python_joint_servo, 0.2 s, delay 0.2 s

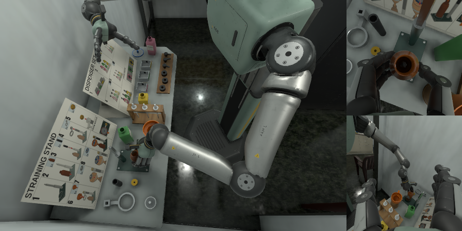R joints 54 52 -35 96 -67 53 118, 510 -120 1296, -18 98 -11, 92 21 33, 126, tips 0 -75 145, 23 74 147, 0 74 147, -23 74 147. L joints 55 43 -75 102 -51 -47 -157, 605 162 930, 54 -8 -84, -17 -98 -2, 49, tips 0 34 145, 23 -27 146, 0 -33 147, -23 -28 146. Torso joints 859. Base. Camera 500 471 1794, -13 -45 -88, -92 38 -6
right.servo_j([0.942, 0.904, -0.614, 1.678, -1.165, 0.921, 2.052])
right.gripper.move(0.126)
right.move_thumb(0.000, -0.075, 0.145)
right.move_index(0.023, 0.074, 0.147)
right.move_middle(0.000, 0.074, 0.147)
right.move_ring(-0.023, 0.074, 0.147)
left.servo_j([0.953, 0.751, -1.311, 1.786, -0.896, -0.823, -2.732])
left.gripper.move(0.049)
left.move_thumb(0.000, 0.034, 0.145)
left.move_index(0.023, -0.027, 0.146)
left.move_middle(0.000, -0.033, 0.147)
left.move_ring(-0.023, -0.028, 0.146)
torso.move(0.859)
base.move(0.000, 0.000, 0.000)

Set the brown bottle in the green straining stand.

left.servo_j([0.944, 0.749, -1.324, 1.772, -0.860, -0.823, -2.758])
left.gripper.move(0.035)
left.move_thumb(0.000, 0.010, 0.138)
left.move_index(0.023, -0.017, 0.143)
left.move_middle(0.000, -0.018, 0.144)
left.move_ring(-0.023, -0.016, 0.143)
